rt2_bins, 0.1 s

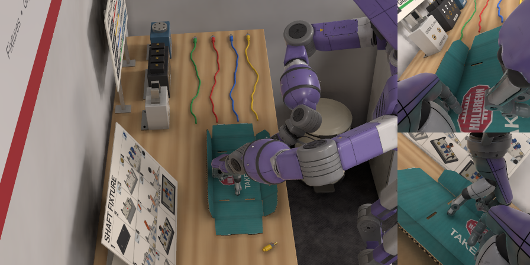R 441 120 21, 11 4 -99, 94 33 11, 33, tips 16 14 109, 16 80 109, 6 44 74, -10 40 66. L 546 163 16, 1 0 -100, -69 73 -1, 51, tips 14 -1 124, 13 -90 125, 6 -44 73, -10 -40 65. Base. Camera 334 1500 1498, 15 -71 -68, -99 -16 -6

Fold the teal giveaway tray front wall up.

0 131 129 132 130 123 128 172 128 128 128 128 128 128 128 128 128 128 128 128 128 128 128 128 128 128 125 128 128 128 128 128 128 128 128 128 128 128 128 128 128 128
